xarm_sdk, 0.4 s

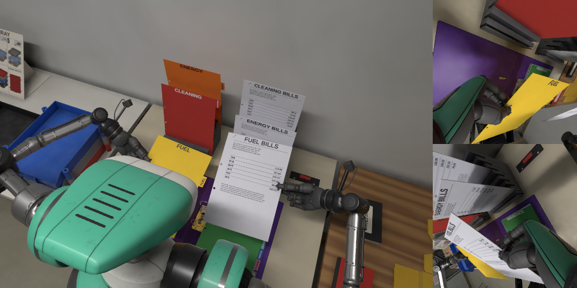R 423 -267 269, -10 99 -5, 49 0 -87, 0, tips 14 41 124, 22 52 126, 3 52 124, -10 42 56, -20 37 56. L 406 187 195, -42 -90 -10, -35 6 94, 0, tips 14 -42 124, 21 -52 125, 3 -51 124, -10 -40 61, -20 -37 56. Base. Camera -153 -252 1137, 59 20 -78, 35 -94 2
right.set_servo_cartesian([422.7, -266.9, 269.0, -93.5, -29.1, 7.6])
right.set_gripper_position(0)
right.move_thumb(13.5, 41.1, 123.8)
right.move_index(22.2, 51.9, 125.6)
right.move_middle(3.2, 51.5, 124.1)
right.move_ring(-9.8, 42.5, 56.0)
right.move_little(-19.7, 36.8, 55.7)
left.set_servo_cartesian([406.2, 187.1, 195.4, 95.8, -19.8, -27.1])
left.set_gripper_position(0)
left.move_thumb(14.0, -41.6, 123.9)
left.move_index(21.3, -52.3, 125.1)
left.move_middle(3.3, -51.2, 123.9)
left.move_ring(-9.8, -40.3, 60.9)
left.move_little(-19.6, -37.1, 55.7)
base.move(0.0, 0.0, 0.0)

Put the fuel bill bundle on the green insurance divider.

right.set_servo_cartesian([387.7, -272.3, 157.3, -89.8, -9.4, 8.6])
right.move_thumb(18.6, 71.5, 108.0)
right.move_index(19.4, 35.8, 118.2)
right.move_middle(5.3, 37.7, 116.2)
right.move_ring(-9.9, 42.6, 55.6)
right.move_little(-18.9, 36.9, 55.9)
left.set_servo_cartesian([406.1, 187.2, 195.2, 95.7, -19.8, -27.0])
left.move_thumb(18.8, -72.1, 108.9)
left.move_index(19.5, -35.5, 116.9)
left.move_middle(5.2, -38.3, 116.9)
left.move_ring(-10.0, -40.4, 61.3)
left.move_little(-18.8, -37.0, 55.8)
base.move(-0.1, -0.1, 0.0)
